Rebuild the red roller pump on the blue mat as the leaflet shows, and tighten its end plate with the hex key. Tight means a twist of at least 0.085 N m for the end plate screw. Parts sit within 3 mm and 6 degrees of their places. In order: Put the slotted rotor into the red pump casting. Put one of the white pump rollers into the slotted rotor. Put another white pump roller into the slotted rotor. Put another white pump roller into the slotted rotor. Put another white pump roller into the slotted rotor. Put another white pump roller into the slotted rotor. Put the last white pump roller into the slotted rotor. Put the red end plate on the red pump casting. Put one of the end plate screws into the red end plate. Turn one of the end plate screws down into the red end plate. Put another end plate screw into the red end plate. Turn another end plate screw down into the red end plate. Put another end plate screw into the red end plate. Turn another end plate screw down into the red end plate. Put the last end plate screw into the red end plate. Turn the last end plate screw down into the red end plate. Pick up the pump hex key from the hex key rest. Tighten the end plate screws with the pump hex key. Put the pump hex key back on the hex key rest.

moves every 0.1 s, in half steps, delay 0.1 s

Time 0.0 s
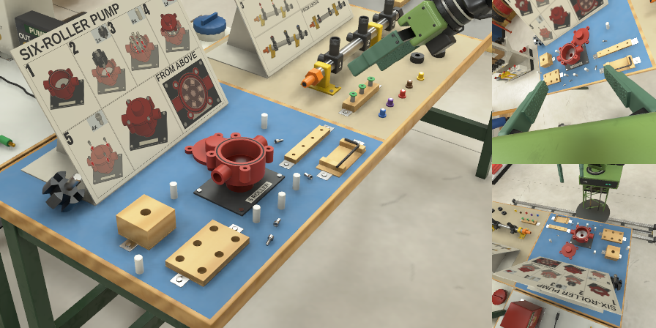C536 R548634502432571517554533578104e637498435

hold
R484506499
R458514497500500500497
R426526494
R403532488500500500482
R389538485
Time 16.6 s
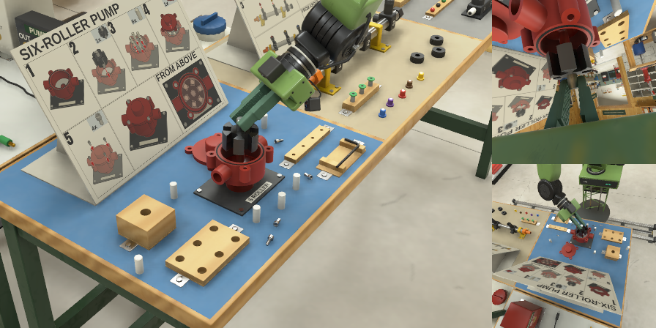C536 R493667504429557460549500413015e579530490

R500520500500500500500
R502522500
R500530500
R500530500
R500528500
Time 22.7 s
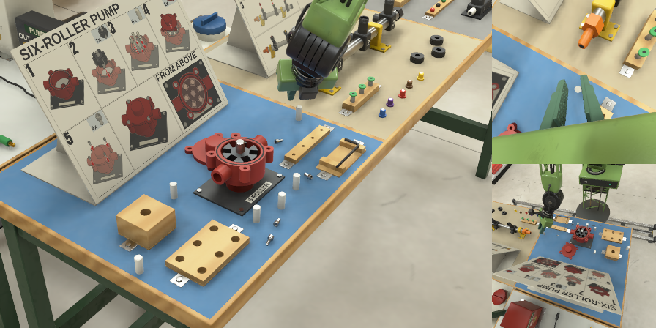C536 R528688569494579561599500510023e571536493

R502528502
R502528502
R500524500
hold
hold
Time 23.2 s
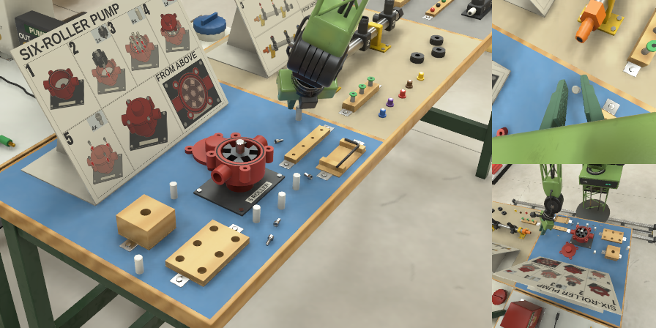C536 R528694570494579561599500510023e568540496

hold
R500502500500500500485
hold
hold
hold
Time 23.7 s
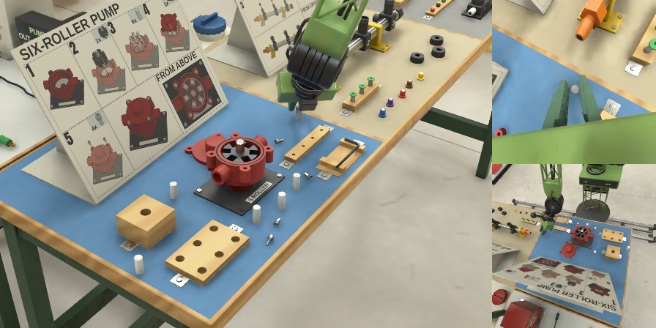C536 R528695569494579561599500510014e568540496

R500500500500500500495
hold
hold
hold
R499476496500502500500
R494454485500504500500
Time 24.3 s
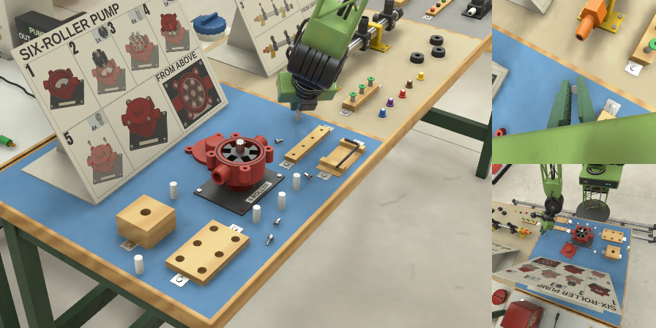C536 R528695569494579561599500510011e568540496

R481446456500510500500
R465454431500516500500
R458456414500522500500
R457458408500522500500
R455464405498522498500
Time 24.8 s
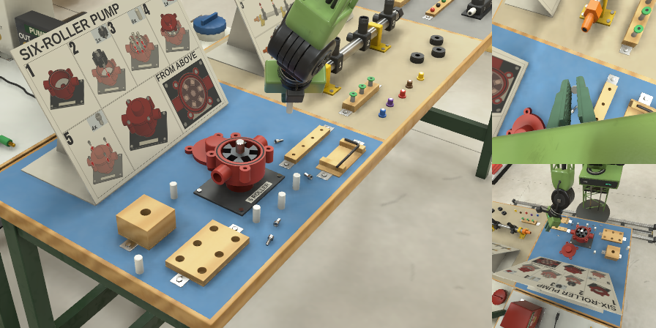C536 R521682556500579562600501499011e568532481

R455468403498522498500
R453470403500520500500
R455472405500520500500
R458480412500520500500
R462490423500518500500
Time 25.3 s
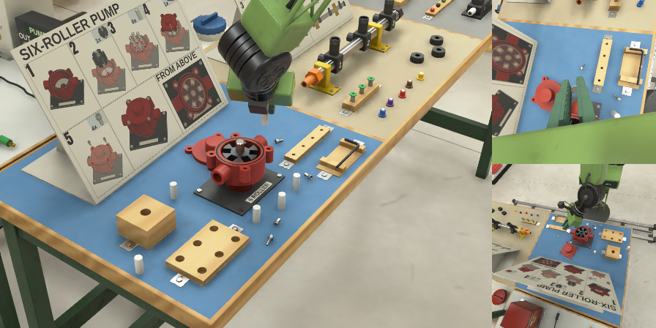C536 R509673530513579561598500479011e561529462

R473506445498512500500
R485518467498508500500
R492516487
hold
hold
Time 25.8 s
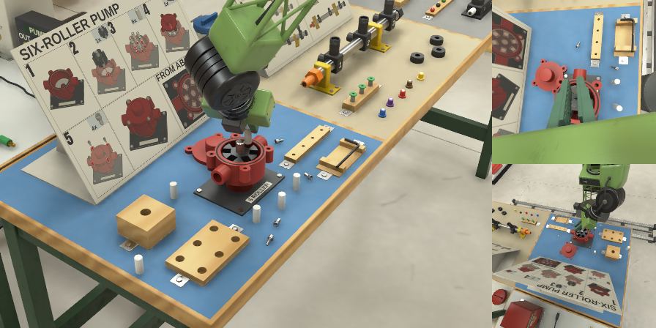C536 R502674516519579558595500469011e555531455

hold
R502506500
R502512500
R500518502
R500520500
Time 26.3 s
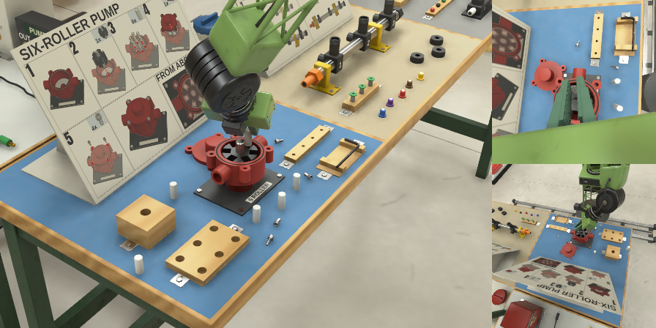C536 R503675516519579558595500469011e554532455

R500522500
R500520500
R500512500
hold
hold
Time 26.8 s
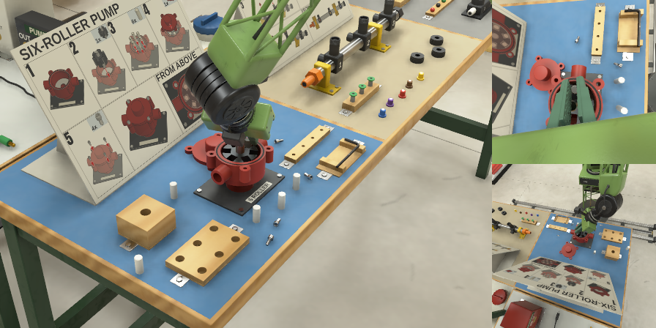C536 R502680517519579558595500469011e551534456

hold
R500500500500500500510
R500500500500500500506
hold
hold
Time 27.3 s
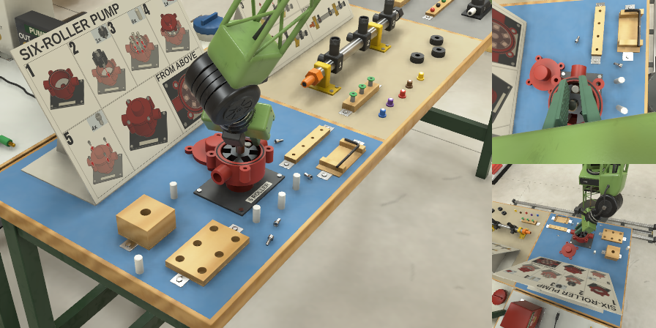C536 R502680516519579558595500469017e551534456

hold
hold
R500476500500498500500
R504456499500494500500
R523460494500480500500
R542482489498464500506
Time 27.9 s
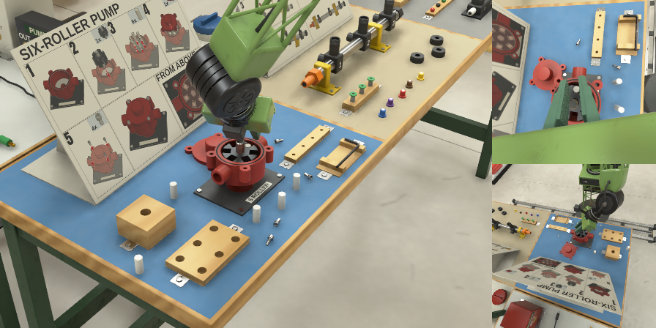C536 R503675516518579559596500471017e555531455

R551502484498458500500
R552516482498458500500
R545526483498460500500
R539526486498464500500
R531532487498468500500
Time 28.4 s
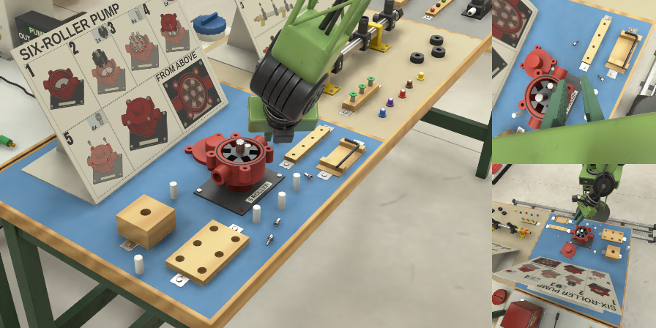C536 R515676512496580560600499507023e567523453

R524536490498470500500
R520538491498472500500
R511542494498476500500
R503532496498484500500
R500514498
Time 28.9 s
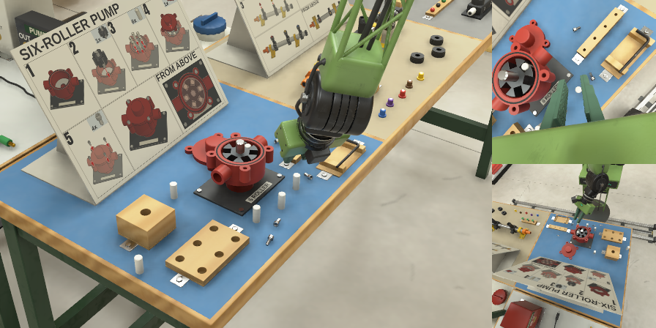C536 R521686510480581556594499534023e566525459

hold
R500500500
hold
hold
R500514500
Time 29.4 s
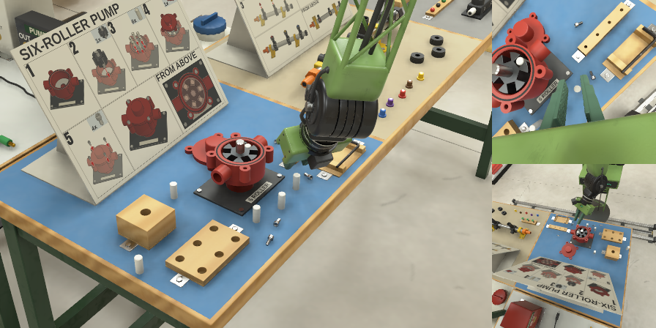C536 R521688509479581555593500537023e565526460

R502526500
R500530500
R500526500
R500516500
hold
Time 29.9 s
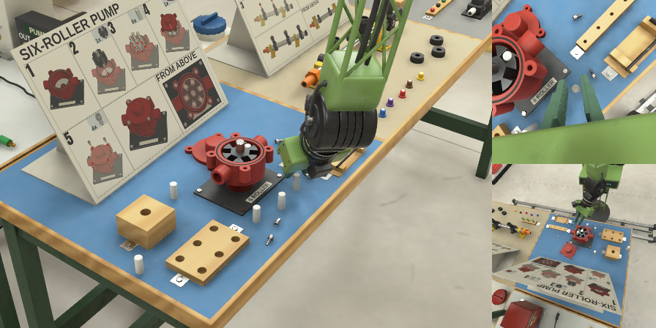C536 R522694509479581555593500537023e560530462

R500498500
R498500500500498500485
hold
hold
hold
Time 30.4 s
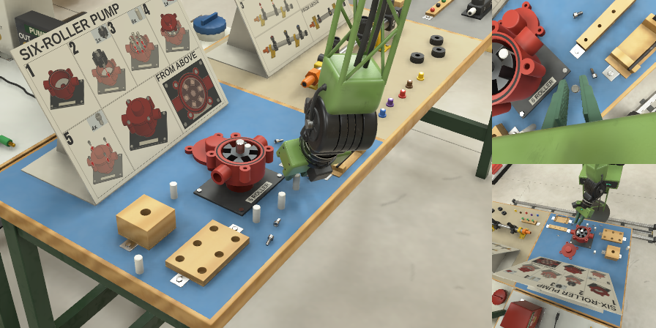C536 R522694509478581555593500538015e559530463

hold
hold
R500500500500500500495
hold
hold
hold
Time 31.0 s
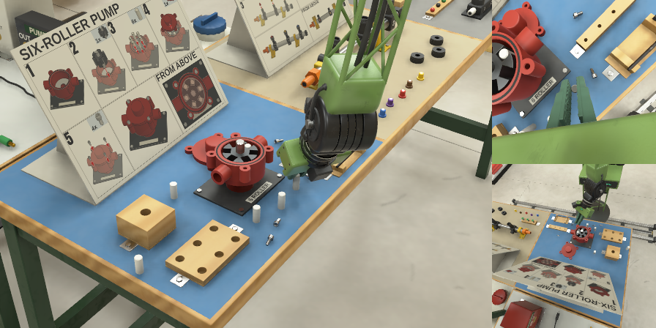C536 R522694509478581555593500537012e559530463

hold
R500474502
R496444501500496500500
R481414503500488502500
R460406508500482500500
R435412515500480500500
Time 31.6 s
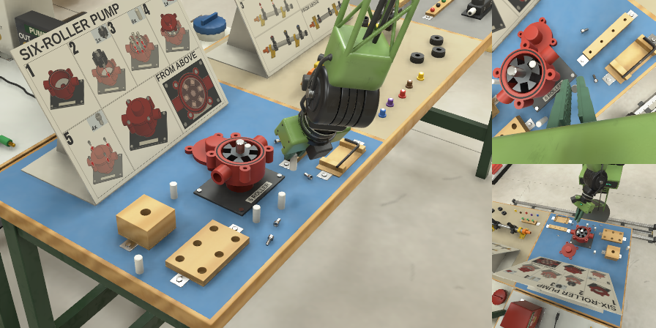C536 R518681510475581553590500543012e569523458

R409432521500480500500
R399466524500480500500
R405492521500482502500
R432518517500486502500
R462530510500492500500
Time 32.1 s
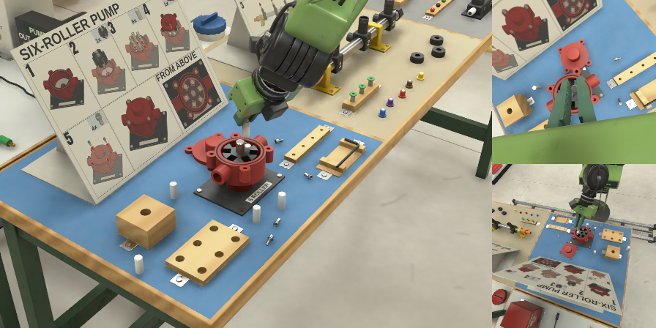C536 R495669516466581548582500558012e574520456

R483522503
hold
hold
hold
R500508500
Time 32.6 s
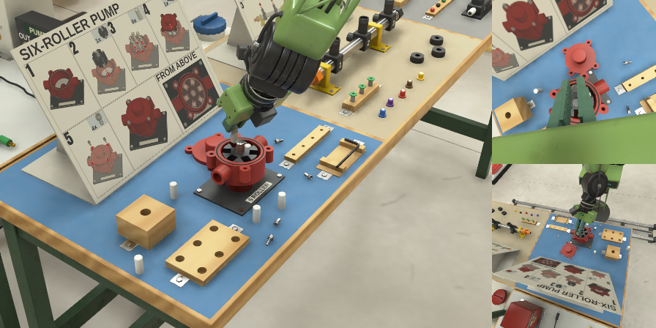C536 R492673516465581547580500560012e569524459

R500514500
R500520500
R502522500
R500524500
R500522500
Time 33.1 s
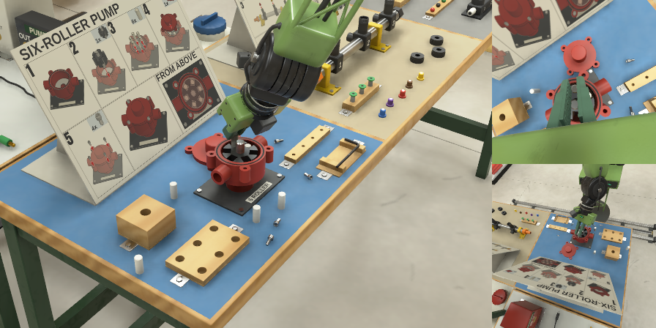C536 R492678516465581547580500560012e566526461

R500514498
hold
hold
hold
R500500500500500500510
R500500500500500500505
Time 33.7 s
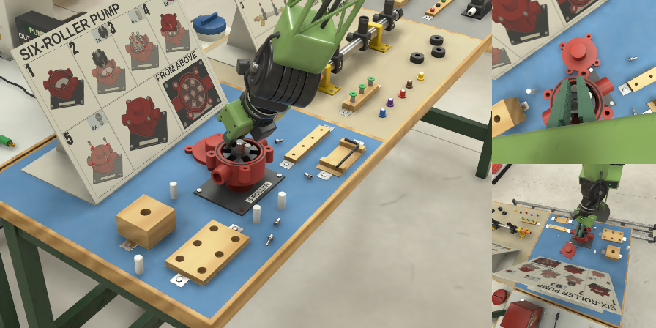C536 R492680516465581547580500560012e564527462

hold
hold
hold
hold
R500476500
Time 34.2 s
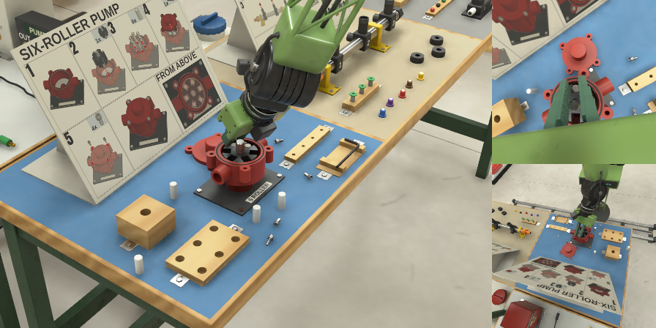C536 R492680516465581547580500560017e564527462

R503454492500498500503
R515462458
R523490421500496500505
R526516403500494500500
R530532404500494500500
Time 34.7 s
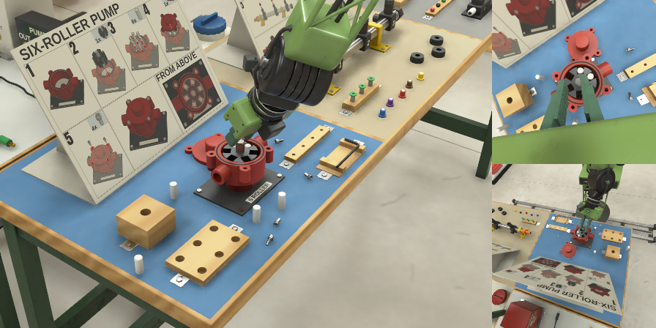C536 R496674504464581546579500562023e570522454

R524548417500496500500
R519554432500496500500
R511554459
R505546481498498500500
R503526492
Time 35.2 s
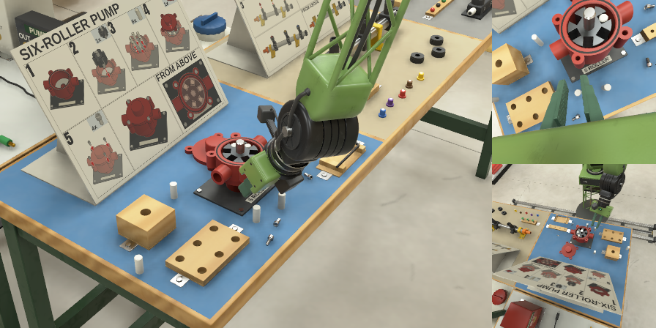C536 R501687487462581545577500564023e561525447

hold
hold
hold
R500514502
R500528500
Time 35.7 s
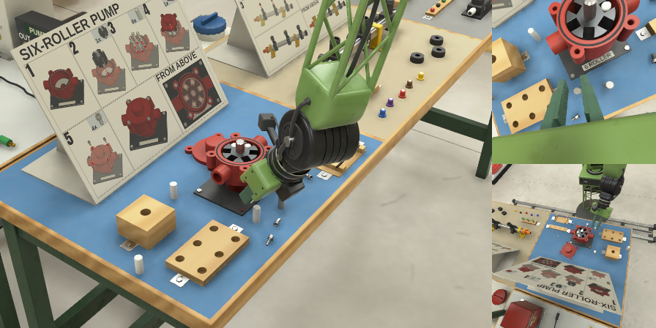C536 R501689486462581545576500565023e558527447

R498534500
R500526500
R500514500
hold
hold
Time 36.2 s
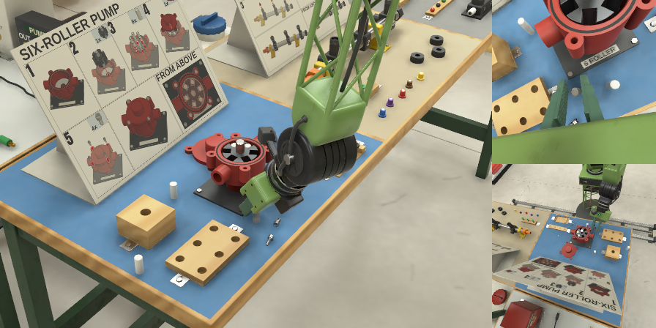C536 R501696486462581545576500565023e552532449

R500500500500500500485
hold
hold
hold
hold
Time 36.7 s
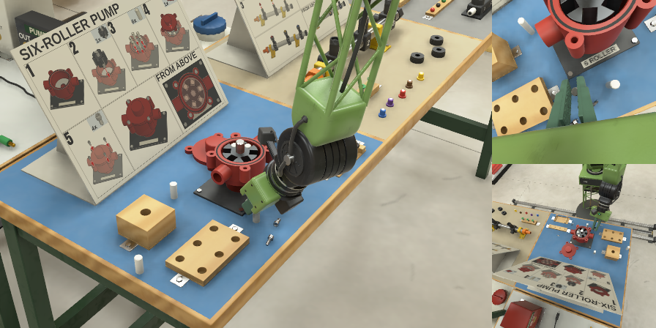C536 R501696486462581545576500565012e552532449

hold
R500500500500500500495
hold
hold
R500474502
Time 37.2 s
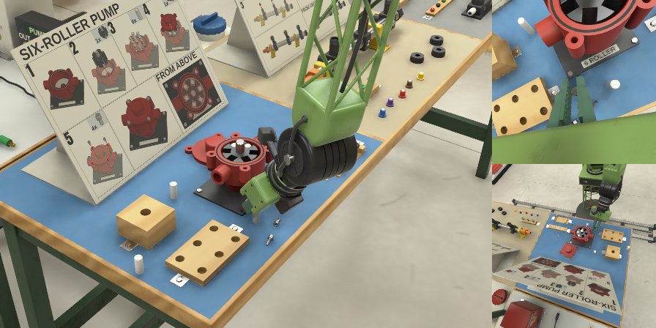C536 R501696486462581545576500565011e552532449

R499444504502498500500
R493414515500496500500
R481404531500494500500
R470412558500494500500
R459434578500494500500
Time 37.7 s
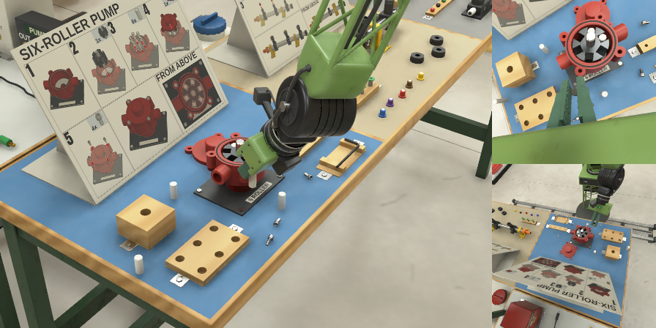C536 R498677491460581544574500567011e567522447

R451468587500496500500
R454492582500496500500
R466518559502496500500
R482528534
R492520511
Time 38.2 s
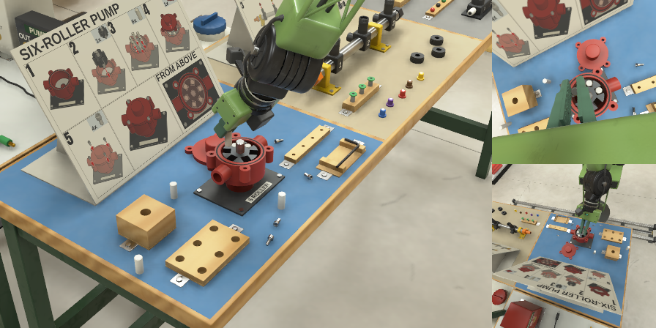C536 R488673511459581542571500570011e569523457

R497508504
hold
hold
R500506500
R500512500
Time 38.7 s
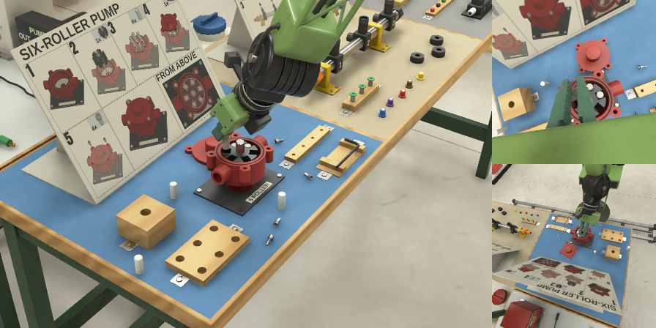C536 R487675512459581542571500570011e567525459

R500516500
R502516500
R502518500
R500518500
R500510500
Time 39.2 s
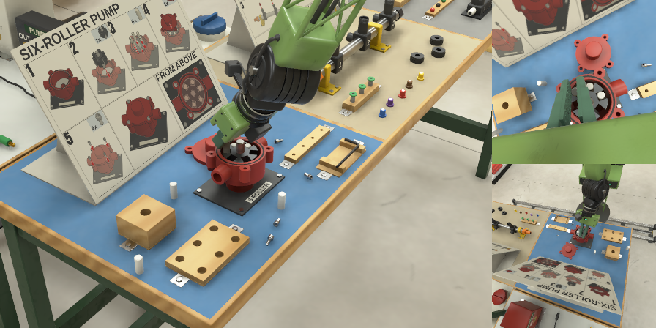C536 R487679512459581542571500570011e564527460

hold
hold
R500500498498500500510
R500500498498500500505
hold
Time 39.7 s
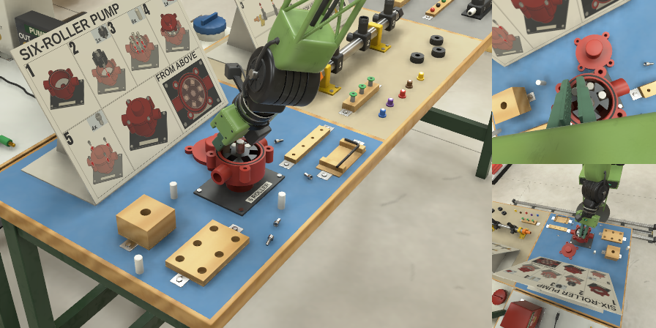C536 R487680512459581542571500570015e563527461

hold
hold
hold
hold
R500478500
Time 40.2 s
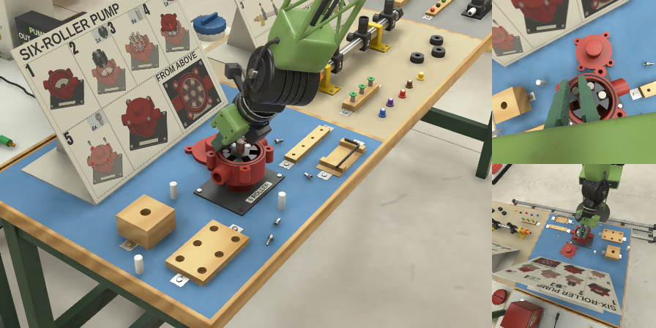C536 R487680512459581542571500570017e563527461

R507458497500502500503
R536466480500510500500
R565494460500520500504
R582516449500524500500
R584532447500524500500
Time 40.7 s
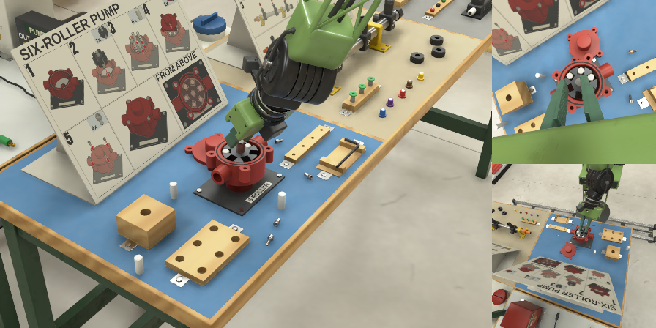C536 R497675506463581546578500563023e570522455

R574542456500524500500
R561544462500520498500
R541544474500516498500
R523542486500510498500
R511526496
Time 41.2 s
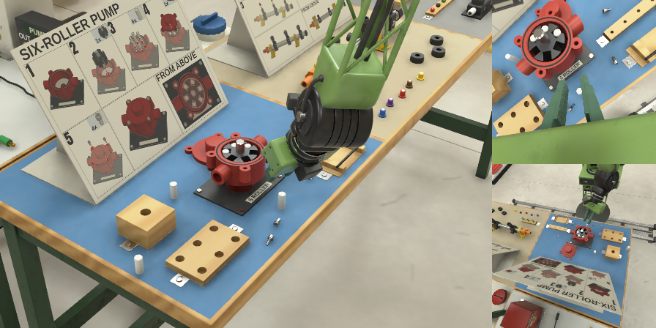C536 R513686496472581552588500548023e565524450

R504508499500502500500
hold
hold
R500514500
R500526500
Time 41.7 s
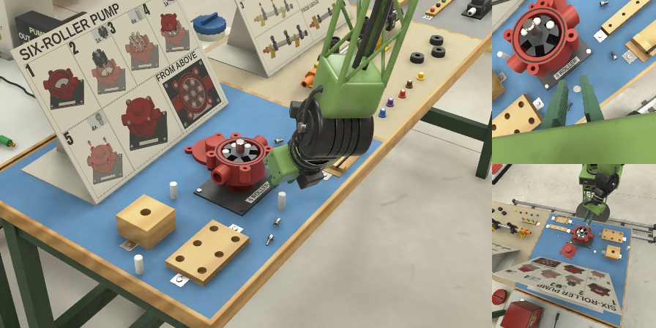C536 R514688495473581552589500546023e562526451

R498532502
R500524500
R500516500
hold
R500500500498500500500
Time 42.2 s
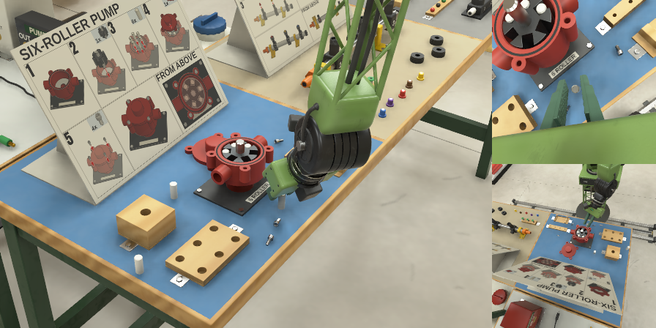C536 R514694495473581552589500546023e555530453

R500500500498500500485
hold
hold
hold
hold
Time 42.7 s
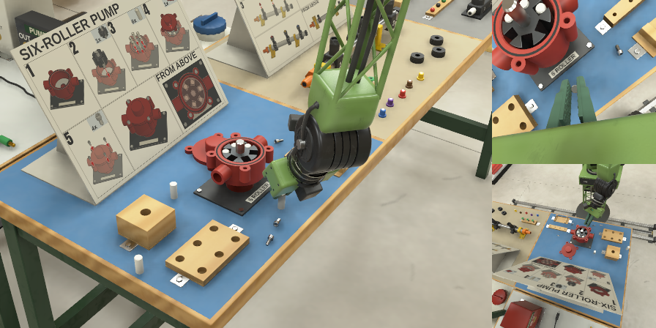C536 R514694495473581552589500546012e556530453

R500500500500500500495
hold
hold
R498470500
R495440503500502500500
